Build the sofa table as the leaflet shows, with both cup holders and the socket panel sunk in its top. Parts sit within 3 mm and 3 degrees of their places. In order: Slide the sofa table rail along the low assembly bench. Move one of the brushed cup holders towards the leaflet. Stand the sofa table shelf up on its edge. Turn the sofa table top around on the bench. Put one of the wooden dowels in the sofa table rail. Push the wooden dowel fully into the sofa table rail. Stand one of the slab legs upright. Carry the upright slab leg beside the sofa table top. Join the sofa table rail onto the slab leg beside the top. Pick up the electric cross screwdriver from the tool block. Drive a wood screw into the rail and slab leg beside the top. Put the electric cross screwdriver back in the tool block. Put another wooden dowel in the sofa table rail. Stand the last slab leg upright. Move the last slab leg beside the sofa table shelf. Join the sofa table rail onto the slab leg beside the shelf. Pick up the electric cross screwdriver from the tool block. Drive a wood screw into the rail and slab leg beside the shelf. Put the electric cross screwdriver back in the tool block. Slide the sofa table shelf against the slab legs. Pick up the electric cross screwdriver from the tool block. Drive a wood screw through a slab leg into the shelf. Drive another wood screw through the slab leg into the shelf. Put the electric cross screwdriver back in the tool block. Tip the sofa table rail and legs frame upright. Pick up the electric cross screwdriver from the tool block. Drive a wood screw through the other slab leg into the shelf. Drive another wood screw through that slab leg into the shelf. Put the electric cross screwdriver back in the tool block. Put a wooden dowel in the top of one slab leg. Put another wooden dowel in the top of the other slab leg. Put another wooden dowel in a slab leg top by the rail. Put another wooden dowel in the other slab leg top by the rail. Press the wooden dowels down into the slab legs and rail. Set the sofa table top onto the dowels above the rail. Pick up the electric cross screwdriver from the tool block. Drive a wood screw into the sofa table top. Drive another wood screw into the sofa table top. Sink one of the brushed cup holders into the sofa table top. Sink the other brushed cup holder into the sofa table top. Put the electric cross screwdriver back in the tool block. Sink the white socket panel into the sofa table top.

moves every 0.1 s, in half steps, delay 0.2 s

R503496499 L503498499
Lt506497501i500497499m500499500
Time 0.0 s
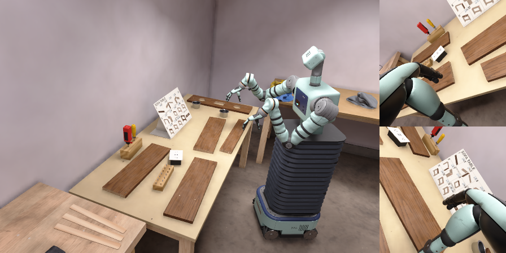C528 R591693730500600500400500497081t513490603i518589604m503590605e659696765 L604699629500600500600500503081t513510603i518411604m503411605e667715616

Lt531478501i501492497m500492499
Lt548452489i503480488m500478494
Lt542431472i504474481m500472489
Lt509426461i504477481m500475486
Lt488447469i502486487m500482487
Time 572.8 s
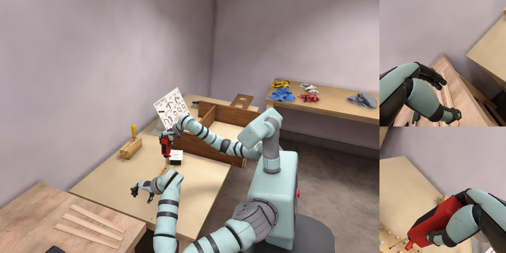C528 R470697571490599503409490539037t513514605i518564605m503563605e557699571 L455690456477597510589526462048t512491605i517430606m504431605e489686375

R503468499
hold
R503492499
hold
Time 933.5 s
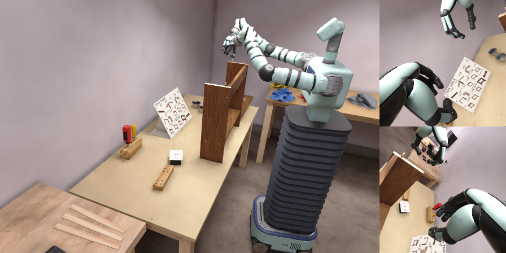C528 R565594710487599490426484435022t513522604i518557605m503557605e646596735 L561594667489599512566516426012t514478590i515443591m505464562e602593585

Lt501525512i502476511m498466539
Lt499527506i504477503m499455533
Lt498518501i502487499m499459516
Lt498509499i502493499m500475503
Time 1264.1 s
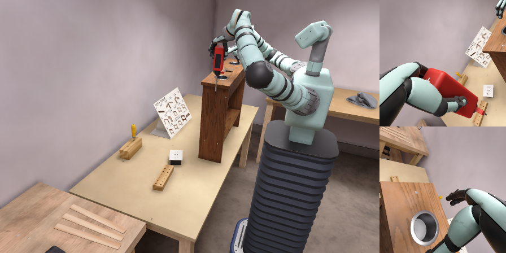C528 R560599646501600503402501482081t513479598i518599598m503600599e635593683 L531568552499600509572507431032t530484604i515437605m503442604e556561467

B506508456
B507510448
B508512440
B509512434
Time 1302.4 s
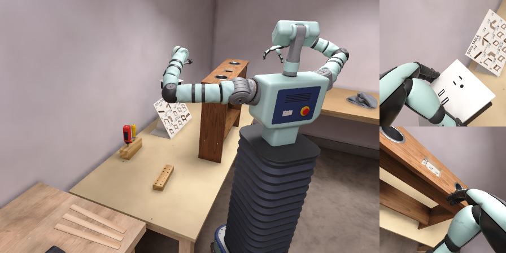C528 R633599671503600502423501564081t513479598i518599598m503600599e714579630 L475620624504600502567499426081t513514602i517412605m503425606e480606538

L572436538501520498500
L579444542503520499500m501511499
Re497500501 L585450544503520499500e518482573
L586456545503518497500e524482575
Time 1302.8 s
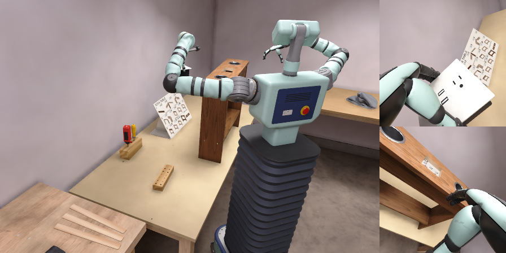C528 R632599671503600502423501564081t513479598i518599598m503600599e715579630 L488604631505600501555498416081t513513602i518414605m503424606e481599550

L588464545503516497500e526484569
L590474546501514498500e532484571
L592484547501512498500e537488573
L593494549503510499500e542494572
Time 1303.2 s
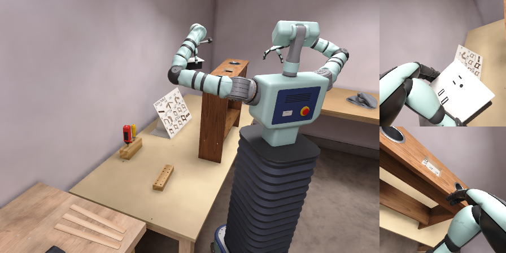C528 R633599671503600501423501564081t513479598i518599598m503600599e714579630 L507596642507600501543498410081t513513602i518414605m504424606e486594566

L592498549503510499500e545496569
L588498547503508499500e547498563
L578500540503506499500e547502557
L562502530503506499500
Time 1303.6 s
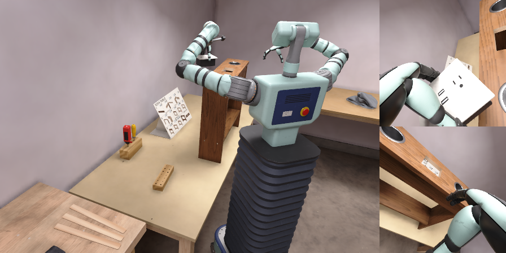C528 R633599671503600502423501564081t513479598i518599598m503600599e714579630 L527594654507600501535498406081t513513602i518414605m504424606e495591582

L542500520
L526498511501502498500
L511498504
hold
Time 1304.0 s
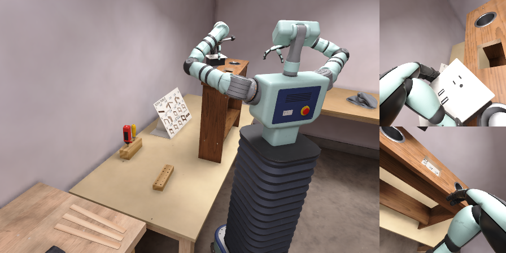C528 R633599671502600501423501564081t513479598i518599598m503600599e715579630 L541595662507600501531498405081t513513602i518414605m504424606e503591592

hold
hold
hold
Lt499489502
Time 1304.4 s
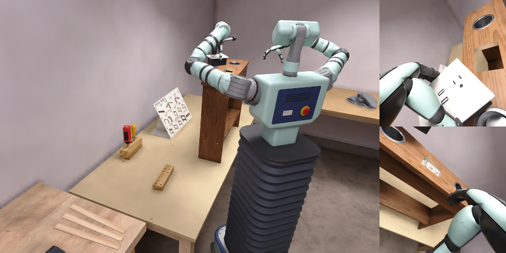C528 R633599671502600502423501564081t513479598i518599598m503600599e715579630 L543595663508600501531498405081t513513602i518414605m504424606e505591593

hold
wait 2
B500498501
B501494505
L501494496 B503487511
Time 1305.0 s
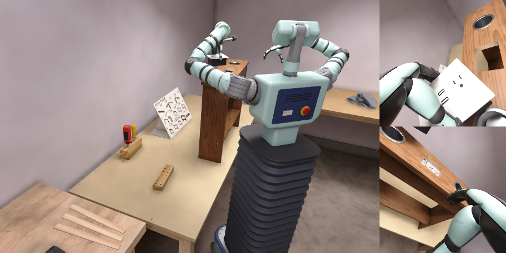C528 R633599671502600501423501564081t513479598i518599598m503600599e715579630 L543595663508600501531498405081t513513602i518414605m504424606e505591593

B505480517
B507474522
B508468527
B510461532
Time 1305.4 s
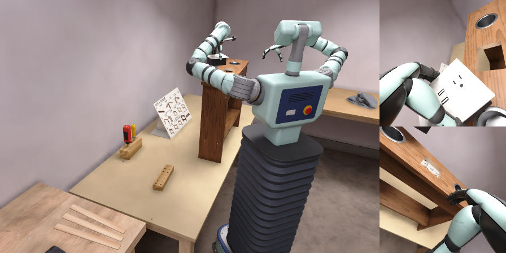C528 R632598673503600502421501562081t513479598i518599598m503600599e717579636 L543595662509600502534499406081t513513602i518414605m504424606e508591592

B511456537
B513451542
B514447545
B515443548
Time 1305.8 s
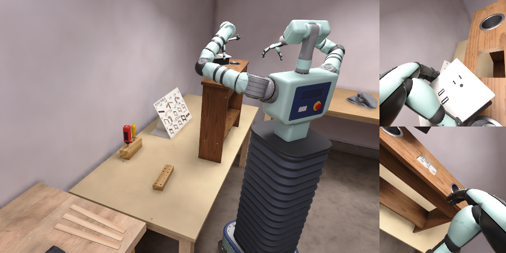C528 R636599687502600502415501552081t513479598i518599598m503600599e722579655 L548595666508600502544498410081t513513602i518413605m504424606e519591591

B517439551
B518436554
B518435556
B518434556
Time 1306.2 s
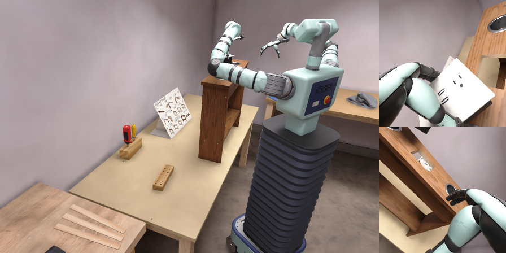C528 R636598704502600502408501539081t513479598i518599598m503600599e726579686 L553595669508600504558499418081t513513602i518413605m504424606e535591592

B519432557
B519432557
B519433557
B518434556
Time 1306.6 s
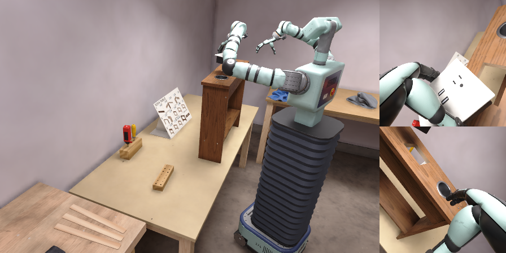C528 R634599724501600502402501522081t513479598i518599598m503600599e725579721 L558595676507600505571499430081t513513602i518413605m504424606e554591595

B518436554
B517439551
B516442549
B514446546
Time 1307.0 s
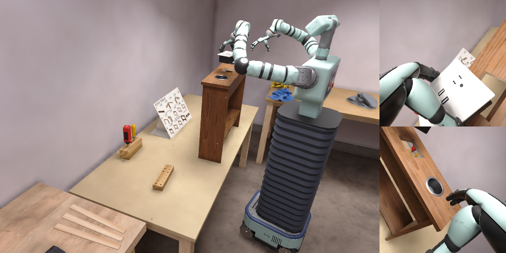C528 R628599743501600503400501505081t513479598i518599598m503600599e719579756 L562595682506600506582498443081t513513602i518413605m504424606e571591602

B513451542
L501496490 B512456538
B510461533
B508467528
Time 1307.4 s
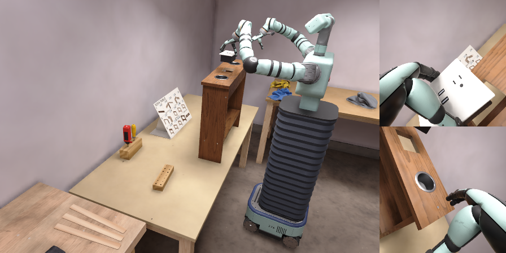C528 R621599757501600503400501491081t513479598i518599598m503600599e708579783 L564595688505600506589498455081t513513602i518413605m504424606e585591609

B507473523
B505479517
B503486512
B502493506
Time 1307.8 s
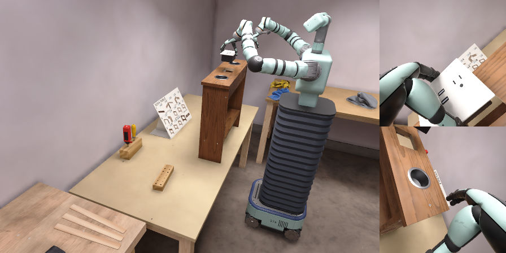C528 R616599765500600503402501483081t513479598i518599598m503600599e700579800 L564595691505600507593498462081t513513602i518413605m504424606e593591615

hold
hold
hold
hold
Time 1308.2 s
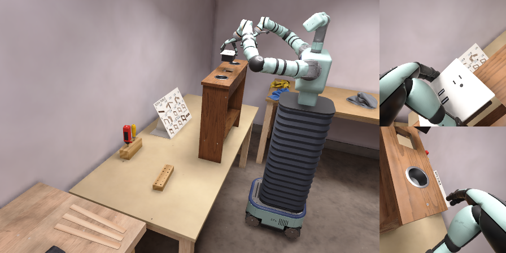C528 R615599766500600503402501481081t513479598i518599598m503600599e698579804 L564595691504600507593498464081t513513602i518413605m504424606e595591616

hold
L506504506
L508514507
L512528508497500501500
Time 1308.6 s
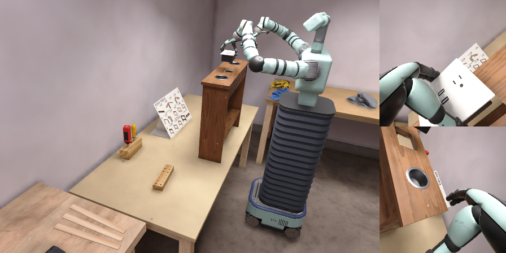C528 R615599766500600503402501481081t513479598i518599598m503600599e698579804 L564595691504600507593498464081t513513602i518413605m504424606e594591617

L513536511
L512536508497502501500
L509534505
L508528502
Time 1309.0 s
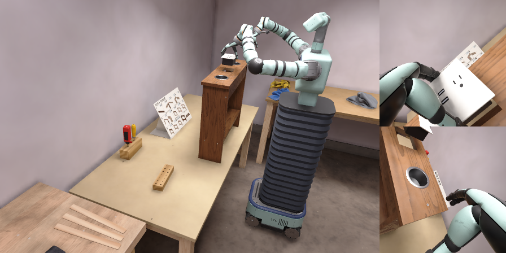C528 R615599766500600503402501481081t513479598i518599598m503600599e698579804 L567603694504600505593499464081t513513602i518413605m504424606e594594617

L504522499
L503514499
L501508496
L501502496e500514506
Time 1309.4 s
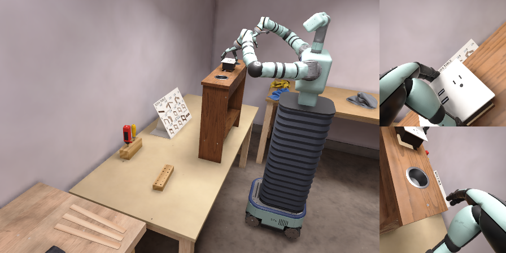C528 R615599766500600503402501481081t513479598i518599598m503600599e698579804 L567609695503600505593499463081t513513602i518413605m504424606e594598617

Le500510506
hold
hold
L503500497
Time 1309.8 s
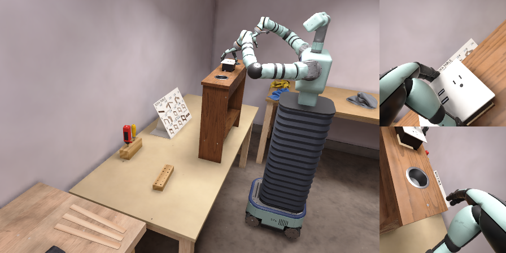C528 R615599766500600503402501481081t513479598i518599598m503600599e698579804 L567610694503600505593499463081t513513602i518413605m504424606e594601617

L504502495497498501500
hold
hold
hold
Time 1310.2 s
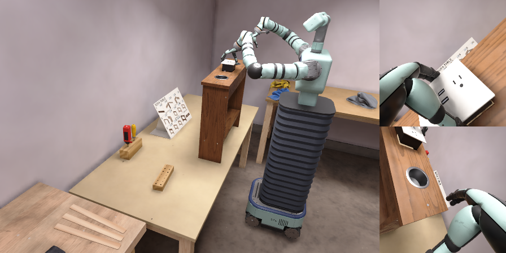C528 R615599766500600503402501481081t513479598i518599598m503600599e698579804 L567611694503600504593499464081t513513602i518413605m504424606e594601617

L503498497504500499500
L502500494505500497500
L502502494503500499500
L503504497
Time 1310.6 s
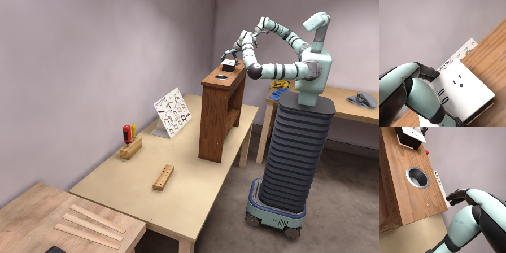C528 R615599766500600503402501481081t513479598i518599598m503600599e698579804 L567612694504600505593499464081t513513602i518413605m504424606e594601617

L503504497
L503504499
L503504499
L503504497
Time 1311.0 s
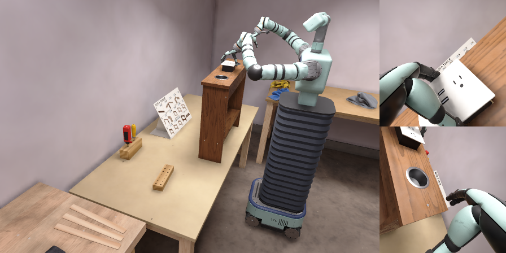C528 R615599766500600503402501481081t513479598i518599598m503600599e698579804 L567613694504600506593499464081t513513602i518413605m504424606e594603616

hold
hold
hold
hold
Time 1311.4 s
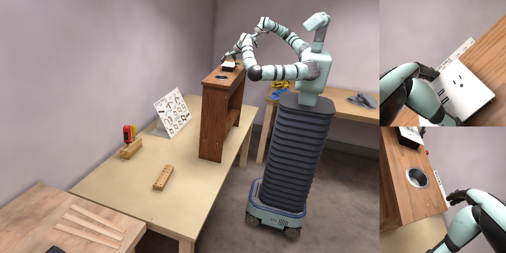C528 R615599766500600503402501481081t513479598i518599598m503600599e698579804 L567615694504600506593499464081t513513602i518413605m504424606e594604616

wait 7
L503498499
L504502499499500502500
L504508499
L503512499
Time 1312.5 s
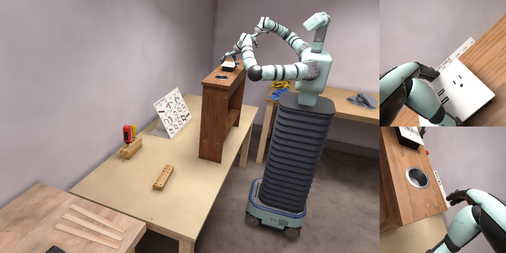C528 R615599766500600503402501481081t513479598i518599598m503600599e698579804 L567615694504600506593499464081t513513602i518413605m504424606e594604616

L501512496
L501508496
L503502499
hold
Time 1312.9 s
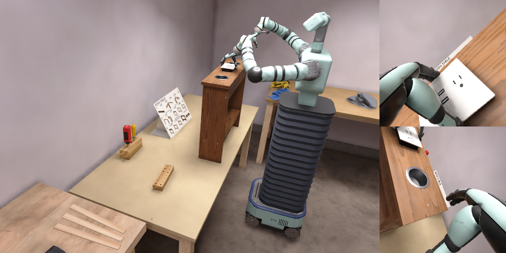C528 R615599766500600503402501481081t513479598i518599598m503600599e698579804 L567618694503600506593499464081t513513602i518413605m504424606e595606615

hold
hold
hold
hold
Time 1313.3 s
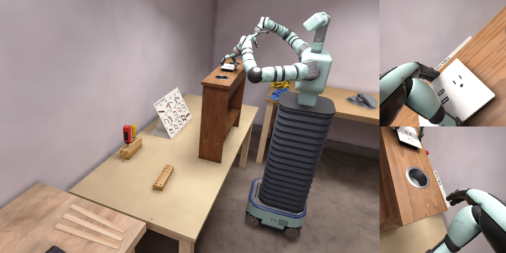C528 R615599766500600503402501481081t513479598i518599598m503600599e698579804 L567619694503600506593499464081t513513602i518413605m504424606e595606615

L503496497t498493501i500509502m500507499
Lt500498501i500502501m500502500
Lt500501499i500499500m500499500
Lt500501499
Lt500500499i499500500m500498500
Lt500502499i500499499m500498500
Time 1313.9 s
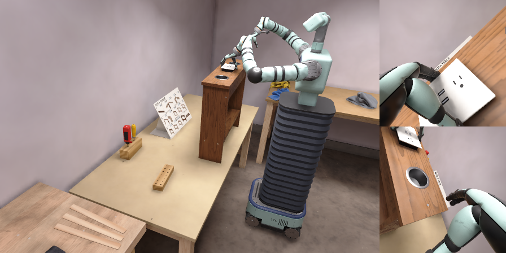C528 R615599766500600503402501481081t513479598i518599598m503600599e698579804 L567619694503600506593499464081t513516601i518410604m504423606e595606615

Lt500506497i500493497m500490500
Lt499510494i500489493m500478493
Lt498507496i500490494m499477491
Lt499502498m499486493
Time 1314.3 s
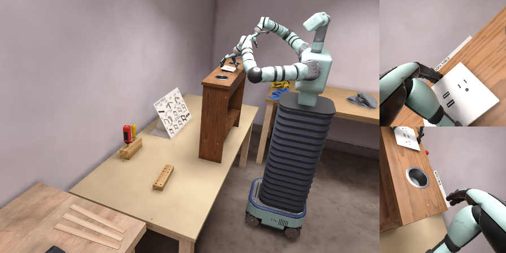C528 R615599766500600503402501481081t513479598i518599598m503600599e698579804 L567619694503600506593499464081t513519599i518409603m504415606e595606615

Lt500498501m500497498
Lt501496502m500502500
Lm500503501
hold
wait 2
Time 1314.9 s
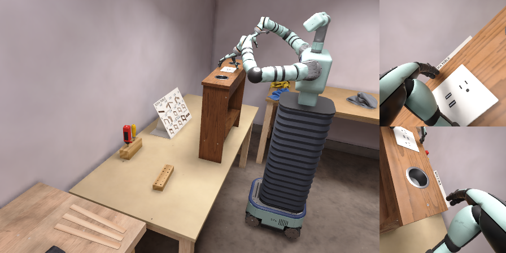C528 R615599766500600503402501481081t513479598i518599598m503600599e698579804 L567619694503600506593499464081t513520598i518401598m503400599e595606615

L503488497
L503476497
L503460497
L510446495
L527436488
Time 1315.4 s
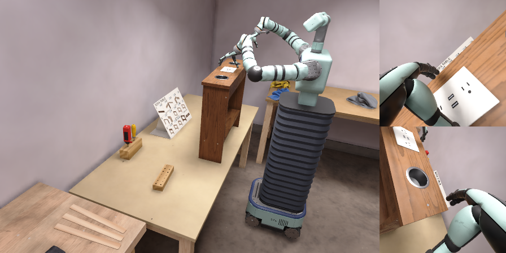C528 R615599766500600503402501481081t513479598i518599598m503600599e698579804 L568615694503600506593499464081t513520598i518401598m503400600e595604616

L542434482e502446492
L542446482e503458490
L534462486e503468497
L518476491
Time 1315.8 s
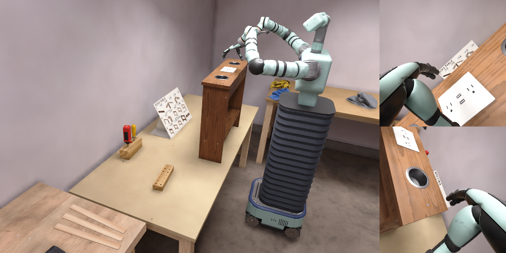C528 R615599766500600503402501481081t513479598i518599598m503600599e698579804 L574602692503600506593500464081t513520598i518401598m503400600e594594614

hold
L501498498
hold
B499500500
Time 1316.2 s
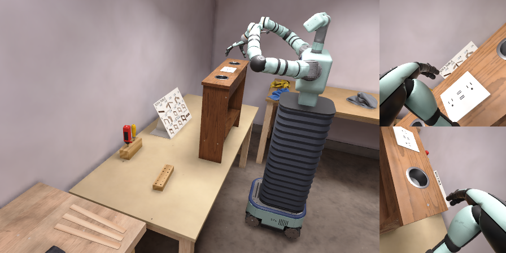C528 R615599766500600503402501481081t513479598i518599598m503600599e698579804 L577599690503600506593499464081t513520598i518401598m503400600e595589613

B492500500
B478500500
B464500500
B454500500
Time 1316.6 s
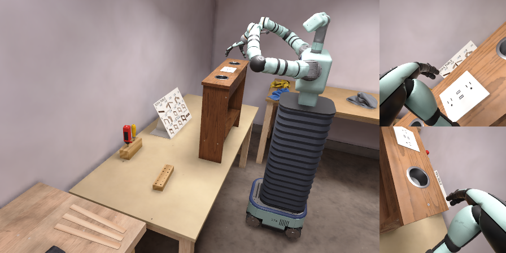C528 R615599766501600503402501481081t513479598i518599598m503600599e699579803 L578599690504600505593498464081t513520598i518401598m503400600e596589613

B447500500
B444500500
B447500501
B455500501
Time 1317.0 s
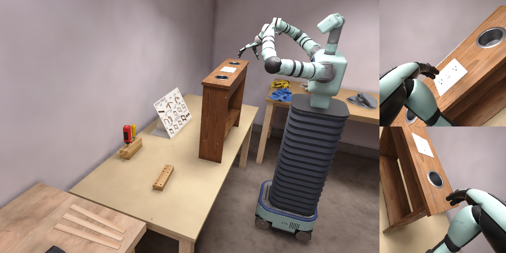C528 R638598757500600503402501481081t513479598i518599598m503600599e719579796 L601598681503600506593500464081t513520598i518401598m503400600e615588605

B467500500
B481500500
hold
hold
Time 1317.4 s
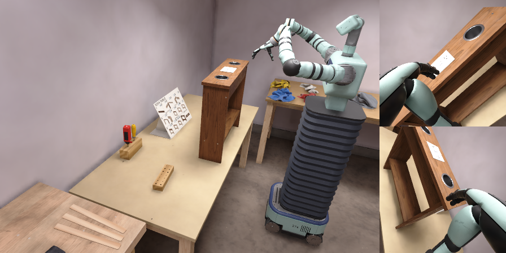C528 R656598750500600503402500481081t513479598i518599598m503600599e735579789 L618598674502600506593500464081t513520598i518401598m503400600e633590599

hold
hold
hold
hold
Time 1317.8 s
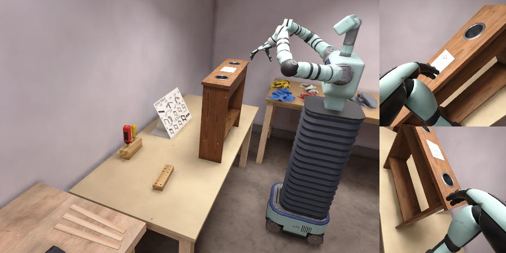C528 R653599751501600503402501481081t513479598i518599598m503600599e737579788 L615599676504600505593499464081t513520598i518401598m503400600e635590598

hold
hold
hold
hold
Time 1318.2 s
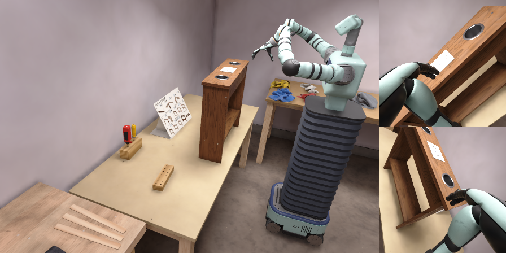C528 R655598750500600503402501481081t513479598i518599598m503600599e738579789 L617598675503600506593500464081t513520598i518401598m503400600e635589598

L501498498
hold
R508494496
hold
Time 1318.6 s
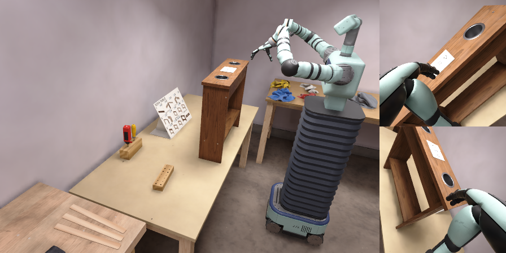C528 R654599751501600503402501481081t513479598i518599598m503600599e737579789 L616599675503600506593499464081t513520598i518401598m503400600e635589598

hold
hold
hold
hold
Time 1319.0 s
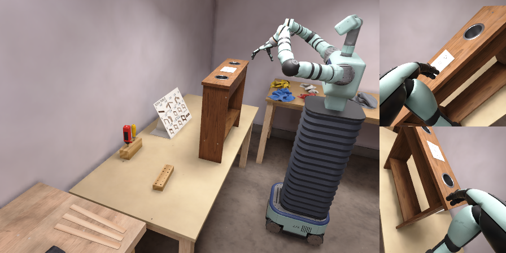C528 R655598751500600503402501481081t513479598i518599598m503600599e737579789 L617599675503600506593499464081t513520598i518401598m503400600e635589598

hold
hold
hold
hold
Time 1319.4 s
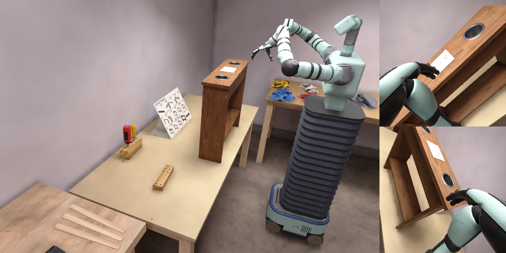C528 R654599751500600503402501481081t513479598i518599598m503600599e737579789 L616599675503600506593499464081t513520598i518401598m503400600e635589598

done
